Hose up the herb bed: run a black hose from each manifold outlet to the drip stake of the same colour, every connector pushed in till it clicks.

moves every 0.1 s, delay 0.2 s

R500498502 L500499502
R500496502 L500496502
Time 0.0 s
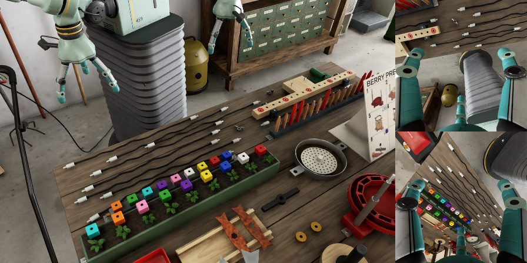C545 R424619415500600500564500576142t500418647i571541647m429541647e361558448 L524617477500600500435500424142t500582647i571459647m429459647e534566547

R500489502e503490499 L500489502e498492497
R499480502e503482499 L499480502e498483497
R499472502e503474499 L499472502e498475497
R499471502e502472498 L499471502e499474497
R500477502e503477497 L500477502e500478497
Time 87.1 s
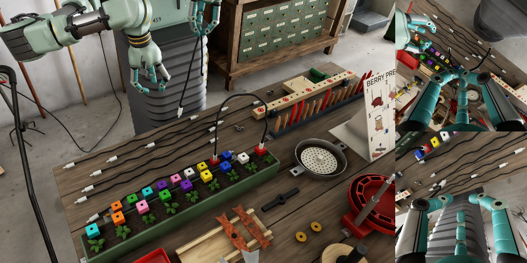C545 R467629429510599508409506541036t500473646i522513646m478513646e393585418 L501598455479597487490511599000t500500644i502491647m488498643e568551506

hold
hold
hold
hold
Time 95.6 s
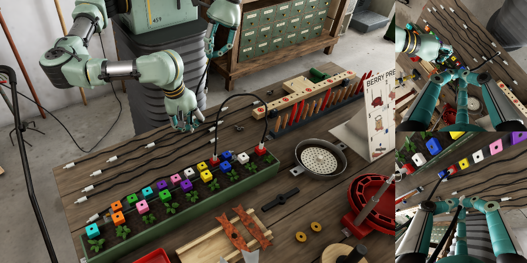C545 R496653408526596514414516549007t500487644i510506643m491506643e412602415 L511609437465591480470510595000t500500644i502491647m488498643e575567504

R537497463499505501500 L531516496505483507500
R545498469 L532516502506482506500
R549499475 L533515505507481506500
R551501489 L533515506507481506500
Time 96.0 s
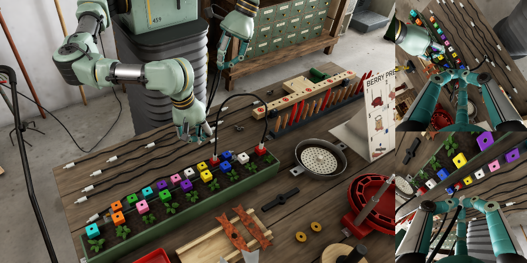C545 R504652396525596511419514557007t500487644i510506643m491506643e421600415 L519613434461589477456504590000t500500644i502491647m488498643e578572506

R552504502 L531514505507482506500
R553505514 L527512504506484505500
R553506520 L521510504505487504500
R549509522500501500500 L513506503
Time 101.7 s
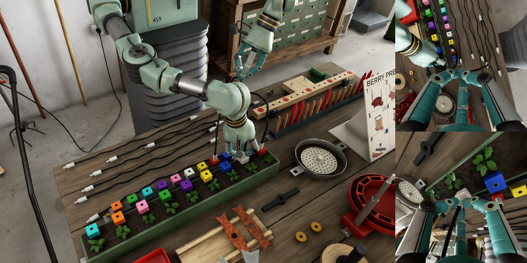C545 R537671400525596509419516556007t500487644i509505643m490505643e460608427 L533624435460588475432489572000t500500644i502491647m488498643e586581514

hold
hold
hold
L501500499
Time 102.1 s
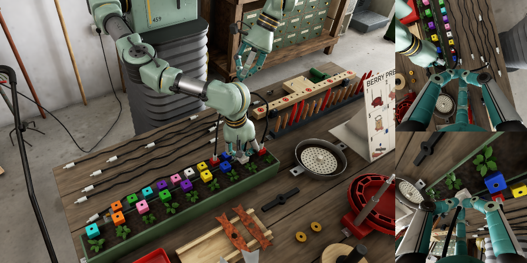C545 R538671400525596509419516556007t500487644i509506643m490505642e461608427 L533624436460588475432489572000t500500644i502491647m488498643e586581513

hold
L502500499
hold
hold
hold
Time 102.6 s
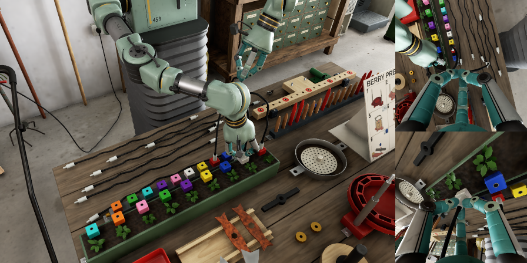C545 R538671400525596509419516556007t500487644i509506643m490505642e461608427 L533624435460588475432489572000t500500644i502491647m488498643e586581513

hold
R499510503
R499508503
R499505503
R499502502
R499499502
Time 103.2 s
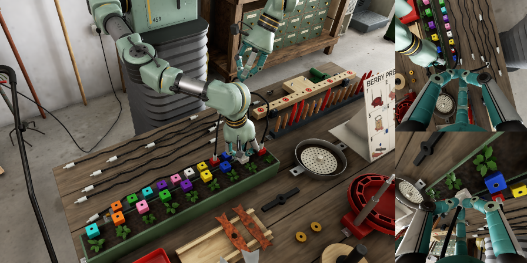C545 R538671400525596509419515556007t500487644i509506643m490505642e461608427 L534624435460588475432489572000t500500644i502491647m488498643e586581513

R499498502
R499497502
hold
R499497502500500499500
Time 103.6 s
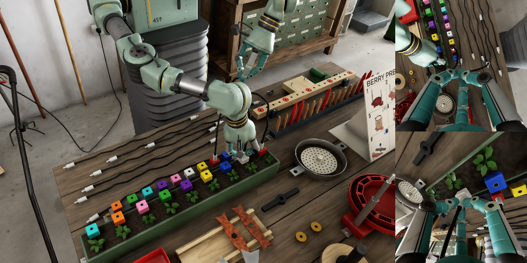C545 R538671400524597510419515556007t500487644i509506643m490506643e461608427 L534624435460588475432489572000t500500644i502491647m488498643e586581514

hold
hold
hold
Rt500518489i477487482m522487483
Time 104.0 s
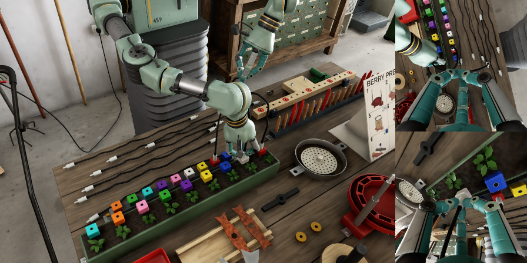C545 R538671400524596510419515557007t500487644i509506643m490506643e460608427 L534624435460588475432489572000t500500644i502491647m488498643e586581514

Rt500506497i492495495m508495495
Rt500499500i501500500m499500500
Rt500498500i502501500m499501500
Rt500497500i502501500m498501500
Rt500497500i502501500m497501500
R498499501i502501500
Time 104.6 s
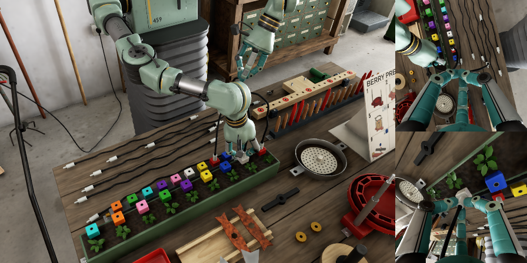C545 R538670400525596510419515556013t500484644i512508644m488508643e460608427 L534624435460588475432489572000t500500644i502491647m488498643e586581514

hold
Rt500499500i502501500m499501500
Rt500497501i504502501m496502501 L498499501
R498498502t500495502i505503502m495503502
R497493501i505502502m495503503
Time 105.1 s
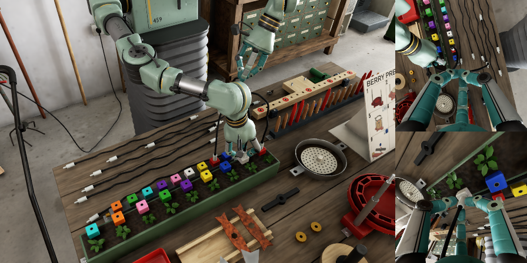C545 R538670400525596510419515556019t500482644i514509644m486508643e460608427 L534624435460588475432489572000t500500644i502491647m488498643e586581514

R495487501t500494501i506503501m494503502
R490477498t500496501i504502501
R483470495501501500500
R472466490502502501500e481484488
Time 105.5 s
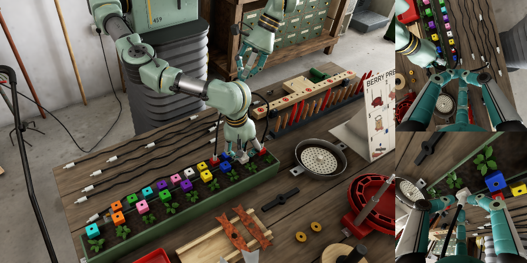C545 R537669399525596510419515556032t500475646i521512646m479512646e459606426 L534624435460588475432489572000t500500644i502491647m488498643e586581514

R463464486i501500500e472485486
R453466483503502502500 L498499500501498500500
R446469482504503502500 L497498500503495501500
R440474481504503502500 L496498499505489503500
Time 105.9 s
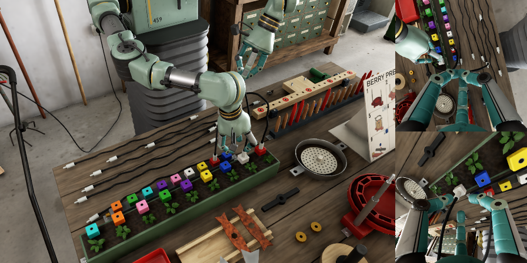C545 R530659396524596511420514558036t500474647i522513646m477513646e450601421 L534624435459588475432489572000t500500644i502491647m488498643e586581514

R437479483505503502500 L494498498507484504500
R439482496505503502500 L493498497509481505500
R442484512505504502500 L492498497510479506500
R447485532505504502500 L493497497510478506500
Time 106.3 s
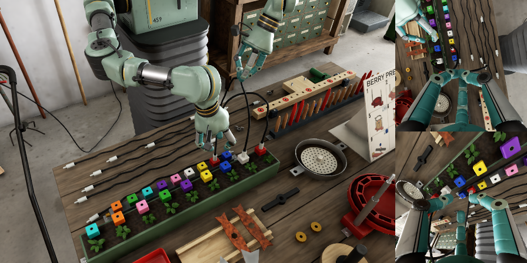C545 R514652391523596513421510561036t500474647i523513646m477513646e438598417 L533624435460588476426484566000t500500644i502491647m488498643e586581513

R451487545505504502500 L493497498510477506500
R454487554505504503500 L493497498510477506500
R456488557506504503500 L493497498510478506500
R461489560506504503500 L493497497510478506500
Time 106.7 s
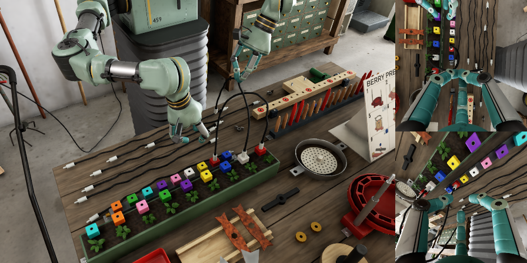C545 R497647396522596517424506564036t500474647i523513646m477513646e419597415 L531623433460588476415473545000t500500644i502491647m489498643e584581511

R466491563507504503500 L494498497510478506500
R471491566507505503500 L493498497510478506500
R474492568507505503500 L493498498510478506500
R476492569507505503500e483514505 L493497498510478506500
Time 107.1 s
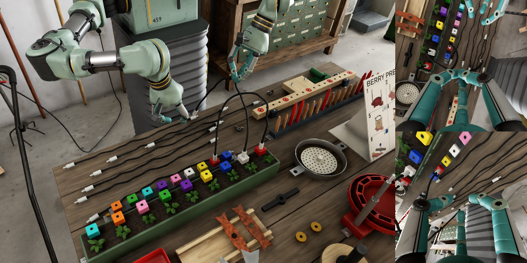C545 R483644417520595523427499568036t500474647i523513646m477513646e401598416 L529623432460588476409463517000t500500644i502491647m489498643e583581509

R478493568507505503500e487513504 L494497498509478506500
R481494559507504503500e491511503 L495497498508482505500
R485495546506503503500e496509502 L496498499506486504500
R491496529504502502500e499505501
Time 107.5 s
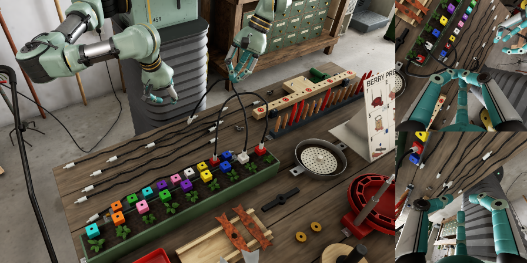C545 R475642438518594528431492572036t500474647i523513646m477513646e395602418 L526622431460588476410457491000t500500644i502491647m489498643e581581507

hold
hold
hold
hold
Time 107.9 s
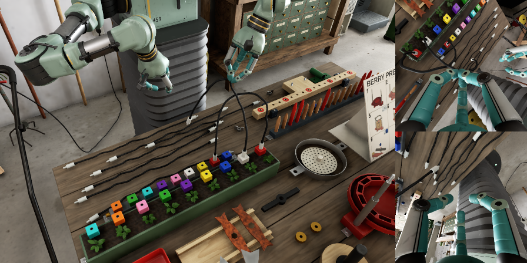C545 R472641447517593532433487573036t500474647i523513646m477513646e394603418 L526622430460588476413455480000t500500644i502491647m489498643e581580507

hold
hold
R501499501
R502499501 L500498503
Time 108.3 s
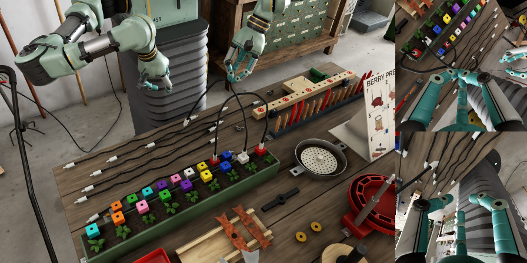C545 R472641447517593532433487573036t500474647i523513646m477513646e394603418 L526622430460588476413455480000t500500644i502491647m489498643e581581507

hold
hold
hold
hold
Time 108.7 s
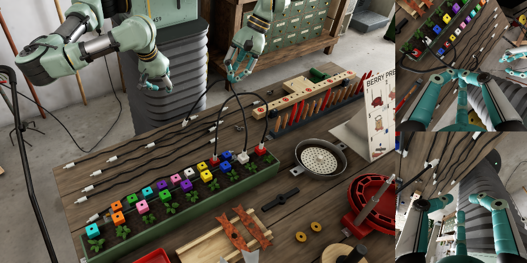C545 R472641447517593532433487573036t500474647i523513646m477513646e395603418 L526622430460588476413455481000t500500644i502491647m489498643e581580507

hold
hold
hold
hold
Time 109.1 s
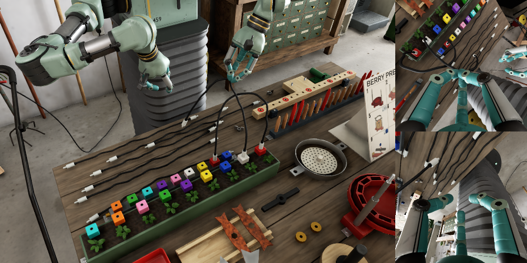C545 R472641447517593532433487573036t500474647i523513646m477513646e395603418 L526622430460588476413455481000t500500644i502491647m489498643e581580507

R501499501499500500500
R505502497497502500500
R510506493495505501500
R517512486491510503500
R524517480488513504500
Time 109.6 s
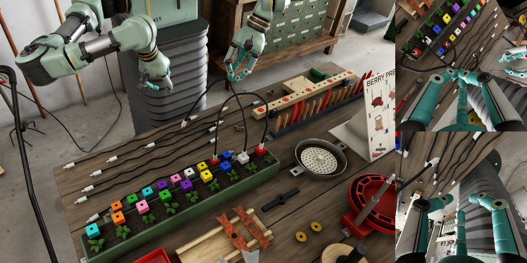C545 R473641446517594530434488574036t500474647i523513646m477513646e396603418 L526622430460588476413455481000t500500644i502491647m489498643e581580507

R528521476485516504500
R530523474484516504500
R529525476485515504500
R526526481487512503500
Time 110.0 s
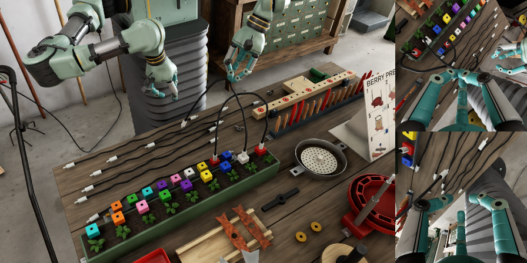C545 R480647440517597517445495583036t500474647i523513646m477513646e404603416 L526622430460588476413455481000t500500644i502491647m489498643e581580507

R520525488491509502500
R513521494
R507514498
hold
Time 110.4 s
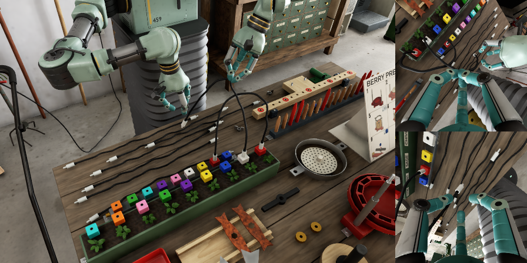C545 R488655433515599502456505590036t500474647i523513646m477513646e412606416 L526622430460588476413455481000t500500644i502491647m489498643e581580507

hold
hold
hold
R500504501
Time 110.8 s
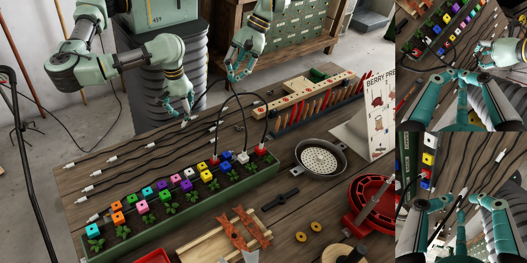C545 R489658433515599501457506590036t500474647i523513646m477513646e413607416 L526622431460588476413455481000t500500644i502491647m489498643e581580507

R501511501499499501500
R502520501
R503526501498499502500
R502524501
R502519500499500501500
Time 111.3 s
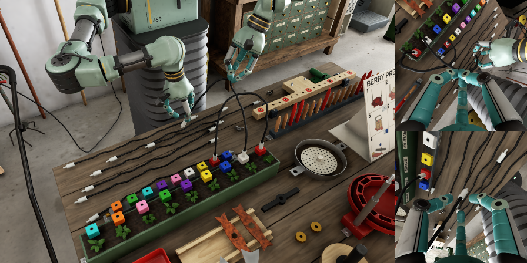C545 R490662432514599500456506590036t500474647i523513646m477513646e413609416 L526622431460588476413455481000t500500644i502491647m489498643e581580507

R501511501
hold
hold
Rt500505500i497498500m503498500
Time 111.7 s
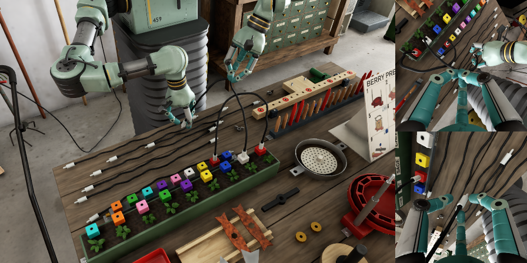C545 R490668432513599499456506590036t500474647i523513646m477513646e414612417 L526622430460588476413455481000t500500644i502491647m489498643e581580507

Rt500511500i490495500m510495500
Rt500504499i495498499m505498499
Rt500514494i483490492m517490492
Rt500504500i496498500m504498500
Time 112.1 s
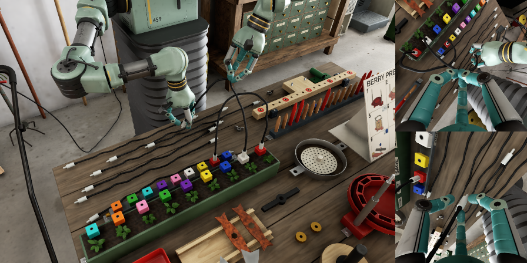C545 R490669432513599499456506590024t500481647i518510647m482510647e414612417 L526622431460588476413455481000t500500644i502491647m489498643e581580507

Rt500501502i500500502m500500502
Rt500504498i494497497m506496497
Rt500516489i480488485m521487484
Rt500524483i471483475m529483475
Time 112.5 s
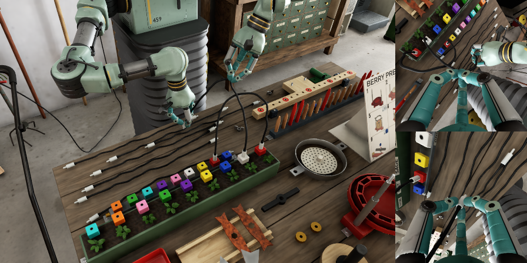C545 R490669432513599499456506590014t500485647i513508646m487508646e414612417 L526622430460588476413455481000t500500644i501491647m489498643e581580507

Rt500523484i472484476m529483475
Rm528483476
hold
hold
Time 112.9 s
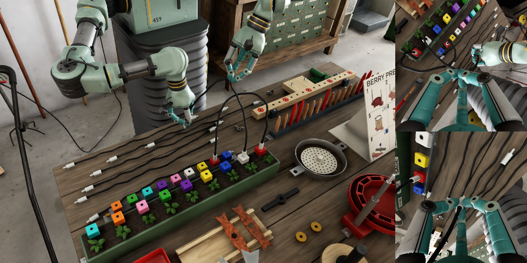C545 R490669432513599499456506590008t500488643i510506643m490507643e414612417 L526622431460588476413455481000t500500644i501491647m489498643e581580507

Rm527482476 Lt500483488i474520475m523509484
Lt500501497i491510489m509501494
Lt500521502i513497498m493492501
Lt500525503i521492500m486488503
Lt500525503i523491501m485487504
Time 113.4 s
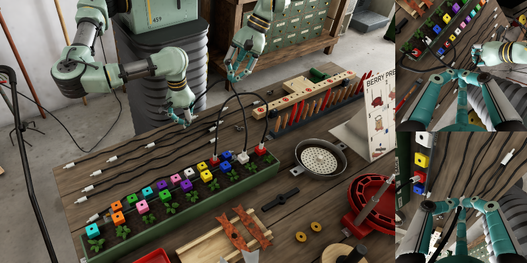C545 R490669432513599499456506590007t500488643i510506643m490507643e414612417 L526622430460588476413455481000t500502643i503491646m489498643e581580507

Lt500513501i516496502m490493503
Li506500501m497497501
Lt500501500
Lm501500500
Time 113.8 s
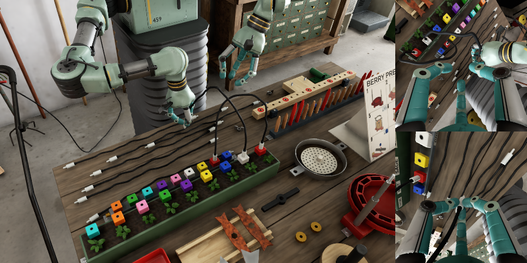C545 R490669432513599499456506590007t500488643i510506643m490507643e414612417 L526622431460588476413455481042t500529646i525485646m475486647e581580507

hold
hold
Rt500522486i472484476m527481476
hold
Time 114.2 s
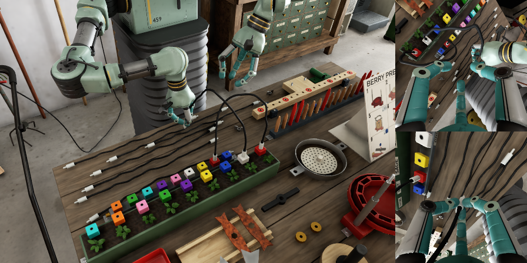C545 R490669432513599499456506590007t500488643i510506643m490507643e414612417 L526622431460588476413455480042t500529646i525485647m475485647e581580507

hold
R499498499500502499500 L501496502
R497498495499506499500 L503491504
R495498489498511497500 L507484506
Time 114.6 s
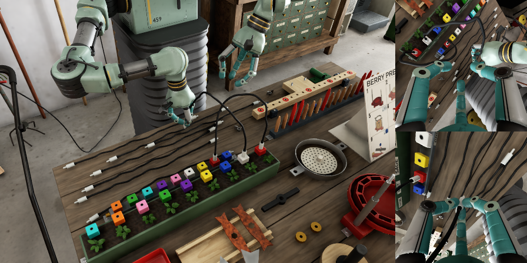C545 R490669432513599499456506590007t500488643i509505643m490507643e414612417 L526622431460588476413455480042t500529646i525485647m475485647e581580507

R493498483497517496500 L510475508
R492498479497521495500 L519472513
R491498477497524495500 L529472519
R491498475497526495500 L541477526
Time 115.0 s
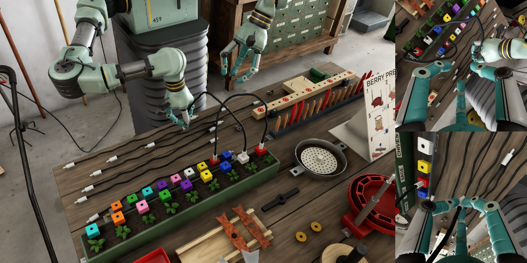C545 R489668428515599496468509594007t500488643i509505643m490507643e410613417 L528617432460588476413455481042t500529646i525485647m475485647e582577509

R491498475496526494500 L552482533
R491499475496526494500m526480476 L556488537500501500500
R491498475496526494500 L554492538500504498500
R491498475496525495500 L543496536500509496500
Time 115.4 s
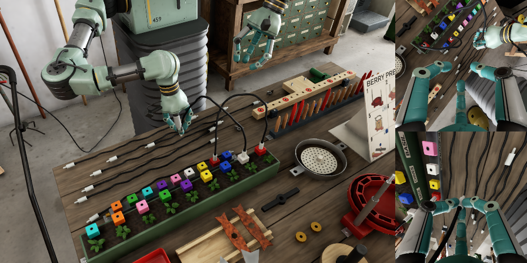C545 R487668421518598489491512599007t500488643i509505643m490507643e406615418 L538611438460588476413455481042t500529646i525485647m475485647e587574517

R492498474496525495500 L529500533500515493500
R497500472496522495500 L517503531500520491500
R507502468497517496500 L510505529500523490500
R517505465 L508506529500524489500
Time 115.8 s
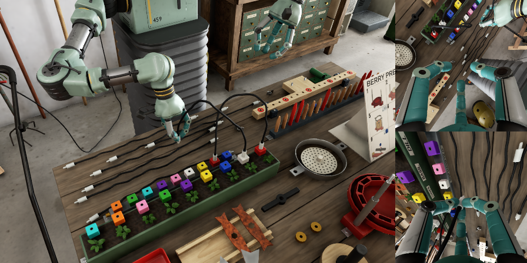C545 R484668412520596479522517596007t500487644i509505643m490506643e402617419 L554610450461590479410459489042t500529646i525485647m475485647e593573530

R526506463499505499500 L507505528500524489500
R527511467 L508506529500524489500
R522516475 L508506529499524489500
R514520485e516508501 L507506529499524489500
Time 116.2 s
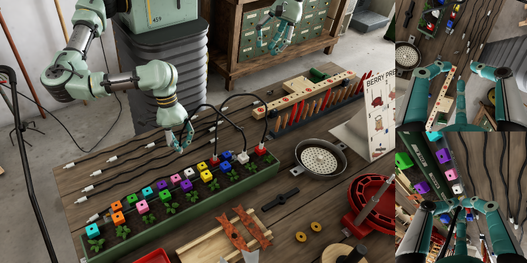C545 R489670401520595475534517592007t500488644i509505643m490506643e408618419 L557612459468594488406469513042t500529646i525485647m475485647e593570534

R506520493e509506501 L506506530499524489500
R502516498e505502500 L506505530500524489500
R500510500e503501500 L506506530500524489500
Re501503501 L507506529500524489500
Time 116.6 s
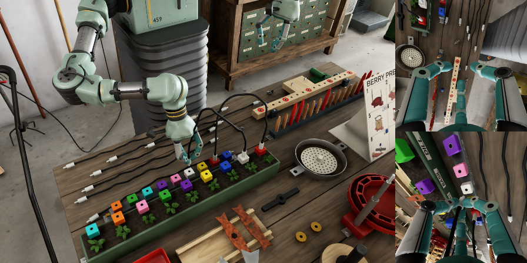C545 R494676395519595475534518592007t500488644i509505643m490506643e412620419 L560614468477597494409481538042t500529646i525485647m475485647e594568539

L507506529500524489500
R499500501 L507506529500524489500
L507506529500524489500
L506505527500522490500
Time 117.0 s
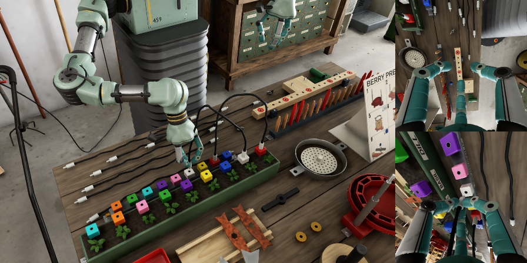C545 R494678395520595474534518592007t500488644i509505643m490506643e412621419 L563617477488599498421491560042t500529646i525485647m475485647e595566545

L505504523500519492500
L503502516500514494500
L502501510
hold
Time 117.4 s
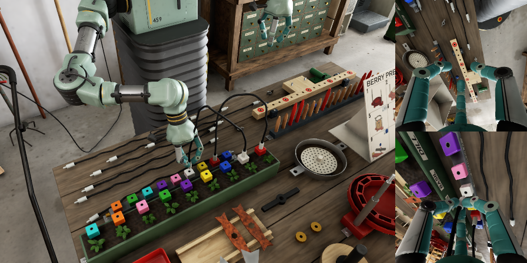C545 R494678395520595474534518592007t500488644i509505643m490506643e412621419 L565618485497600500435498576042t500529646i525485647m475485647e595565549

hold
hold
hold
hold
hold
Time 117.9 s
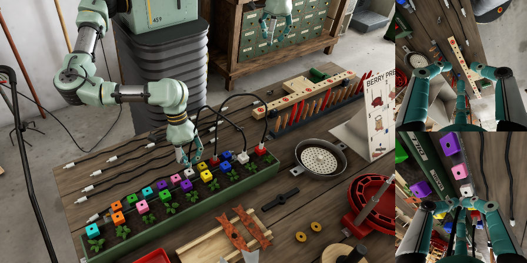C545 R494678395520595474534518592007t500488644i509505643m490506643e412621419 L566619487500600500440500580042t500529646i525485647m475485647e596565551

L498499500
R498498500
hold
L498499500
R499499501t500522486i472485475m526479476
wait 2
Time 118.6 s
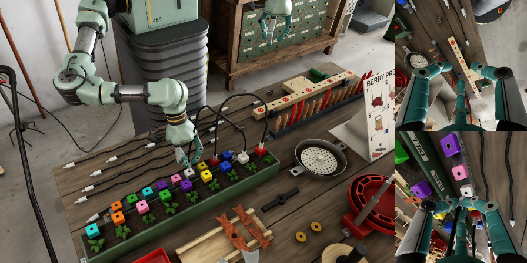C545 R494678395520595474534518592007t500487644i509505643m490506643e412621419 L565619487500600500440500580042t500529646i525485647m475485647e596565550

R500500501502500501500
R500501501503500501500
R500503501504500502500
R499505501
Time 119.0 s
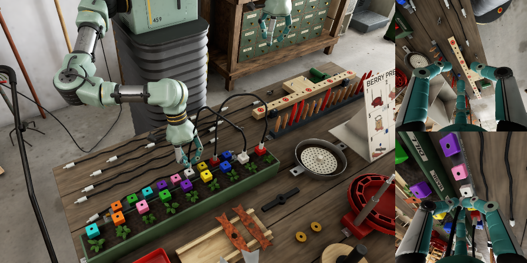C545 R494679395519595476534517592007t500487644i509505643m489506643e413621419 L565619487500600500440500580042t500529646i525485647m475485647e596565550

R499506501502500501500
R499507501
R500508501
R500508501
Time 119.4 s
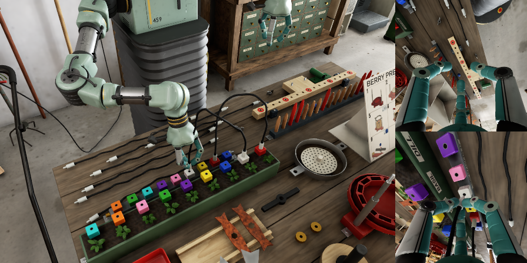C545 R494681395518596478534515593007t500487644i509505643m489506643e414621419 L565619487500600500440500580042t500529646i525485647m475485647e596565550

R499507501
R499505501
hold
hold
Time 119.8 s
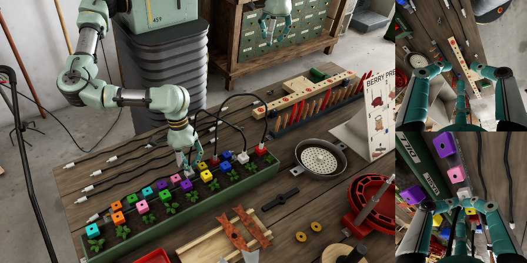C545 R494683395518596478534515593007t500487644i509505643m489505643e414623420 L565619487500600500440500580042t500529646i525485647m475485647e596565550

hold
Ri474485476m527481476
R499503501
R499505501
R499507501
R499509501
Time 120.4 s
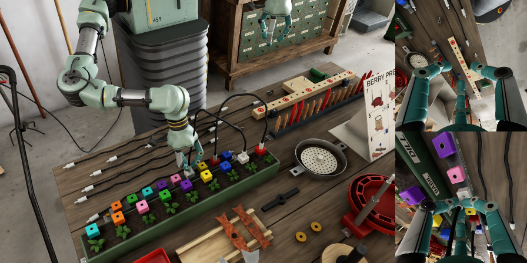C545 R494683395518596478534515593007t500487644i509505643m489505643e414623420 L565619487500600500440500580042t500529646i525485647m475485647e596565550

R499512501
R499513501
R498515501
R498516501t500524484i474485477m529485476
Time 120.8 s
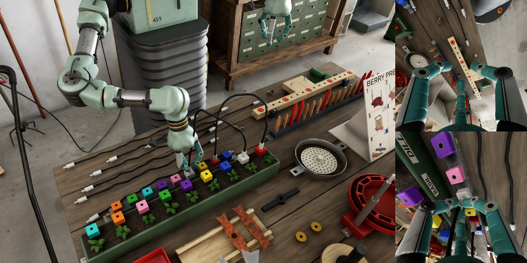C545 R494684395518596478534515593007t500487644i508505642m489505643e414624420 L565619487500600500440500580042t500529646i525485647m475485647e596565550

R498517501
hold
hold
hold
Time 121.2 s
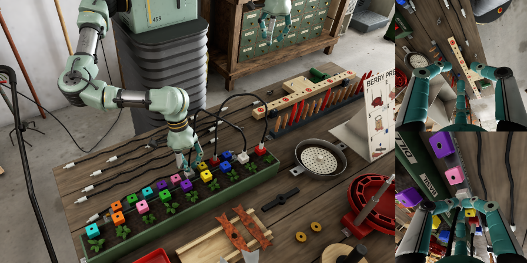C545 R494685396518596478534515593007t500487643i509504642m490506642e414625420 L565619487500600500440500580042t500529646i525485647m475485647e596565550

hold
R498510501
R498508501
R499504501
R499501500
R499499500
